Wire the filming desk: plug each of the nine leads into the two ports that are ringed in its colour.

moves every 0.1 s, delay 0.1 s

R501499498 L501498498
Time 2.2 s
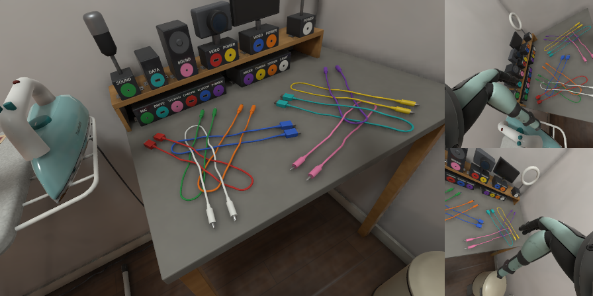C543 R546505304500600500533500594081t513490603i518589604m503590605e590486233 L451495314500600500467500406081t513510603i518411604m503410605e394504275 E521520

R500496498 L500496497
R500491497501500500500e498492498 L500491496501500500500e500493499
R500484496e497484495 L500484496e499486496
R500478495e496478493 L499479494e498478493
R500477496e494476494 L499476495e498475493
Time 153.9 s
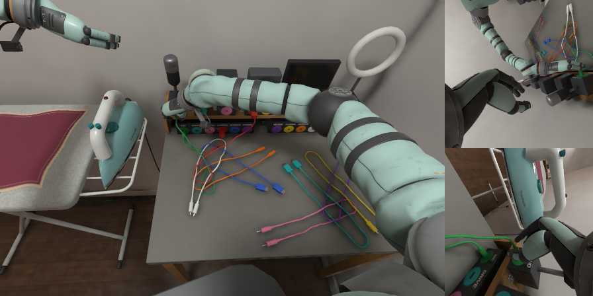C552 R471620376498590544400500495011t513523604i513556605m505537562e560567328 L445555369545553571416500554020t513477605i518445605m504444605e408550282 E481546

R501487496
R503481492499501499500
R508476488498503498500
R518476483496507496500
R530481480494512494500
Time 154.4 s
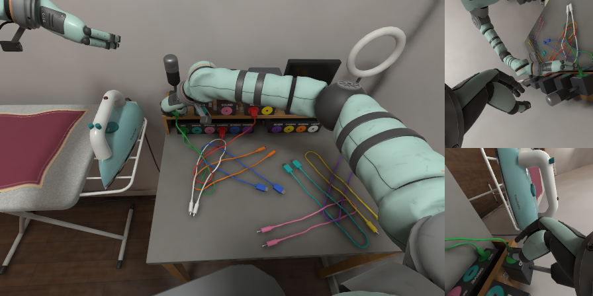C552 R475610371503591541400503501011t513523604i513555605m505537562e566561329 L445555368545553571416500554020t513477605i518445605m504444605e408550282 E481546

R541487480493515492500
R548492481492517492500
R552494484493518494500
R549496486494516496500
R531498491496510497500
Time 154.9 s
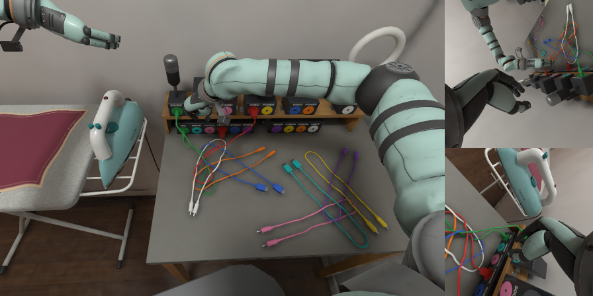C552 R498606362522593528405514527011t513523604i513555605m505537562e583551326 L445555369545553571416500554020t513477605i518445605m504444605e408550282 E481546

R511499496
R501499499
hold
hold
hold
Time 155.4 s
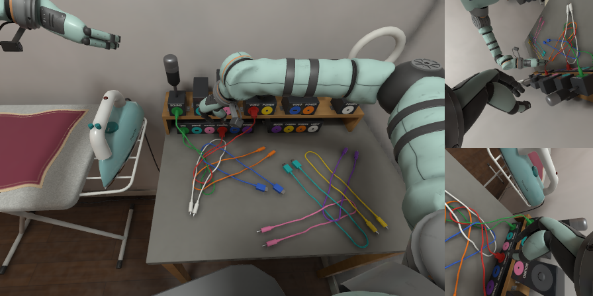C552 R503606361525594524407517532011t513523604i513555605m505537562e585551325 L445555369545553571416500554020t513477605i518445605m504444605e409550282 E481546

Rt500499500i500502500
Rt499492502i499510502
Rt499480502i499522502
Rt500472499i500528499
Rt501475497i501523497
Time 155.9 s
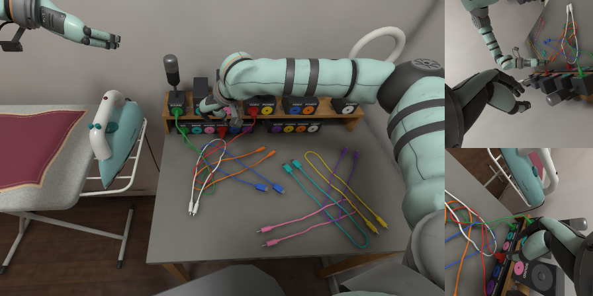C552 R503606361525594524407517532032t512510607i512572608m505537562e585551326 L445555369545553571416500554020t513477605i518445605m504444605e408550282 E481546

hold
hold
hold
hold
hold
R523500496500506500500t500505501i500494501
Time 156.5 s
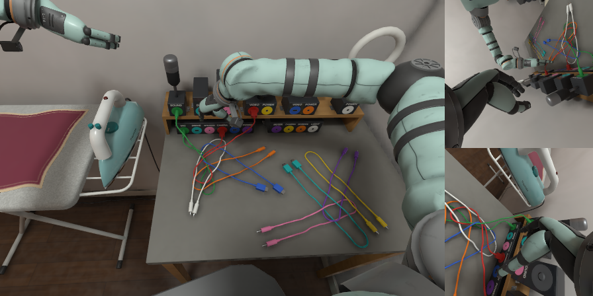C552 R503606361525594524407517532060t513490603i513587604m505537562e585551326 L445555369545553571416500554020t513477605i518445605m504444605e408550282 E481546

R547501493500512501500t500509500i500489495
R556502493502514502500t500511495i500488491
R556504496505513503500t500513489i500492488
R555507499508511505500t500511487i500492489
R553510502510510505500t500511491i500490494
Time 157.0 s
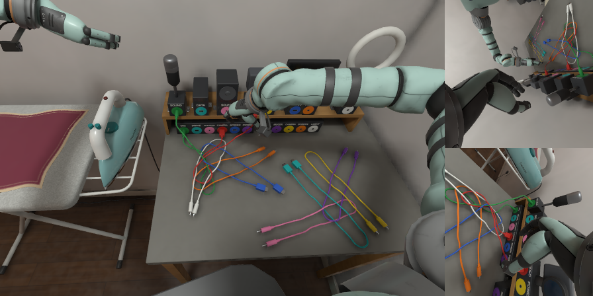C552 R528608359526594524415511551037t513505597i513572596m505537562e607547312 L445555369545553571416500554020t513477605i518445605m504444605e408550282 E481546

R548514504511508505500t501511495i501490497
R540518504511506505500t501510498i501490499
R526526502508504504500t501511499i501495500e511508487
R513532501504502502500i501495500e502517497
R504535500t500501501i500499500e497525502
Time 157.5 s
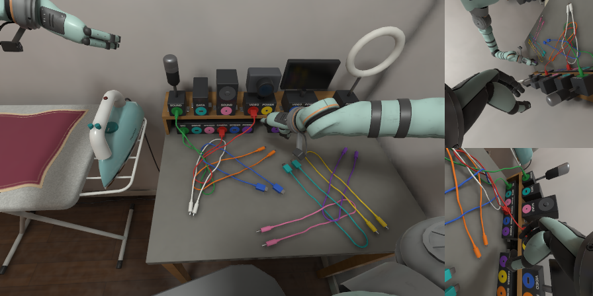C552 R549622361521591536421493561013t514522590i514558591m505537562e618550301 L445555369545553571416500554020t513477605i518445605m504444605e408550283 E481546

R500537500t499496500i500496499m500500499e494529504
R499536499t500498500i500498500m500500501e494528503
R500533498t500503500m500500501e493527502
R500524498e494521501
R499514498t500501499i500498499e495514501
